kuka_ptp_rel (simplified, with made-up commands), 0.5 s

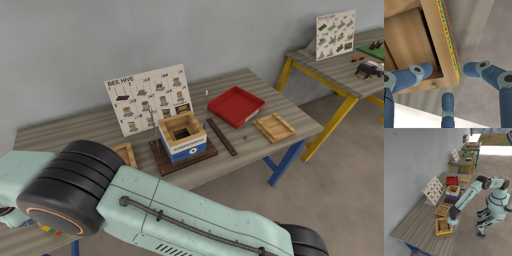R joints -47 54 60 -17 58 -100, 469 462 891, 15 -6 -99, -90 41 -16, 47, tips 0 -32 146, 27 15 146, -27 16 146. Torso joints 272. Base. Camera 39 168 1521, 57 -37 -74, -54 -84 0

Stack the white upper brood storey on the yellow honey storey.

PTP_REL {A1 9.00, A2 -16.14, A3 23.66, A4 1.67, A5 -8.23, A6 -1.11}
GRIP(47.1)
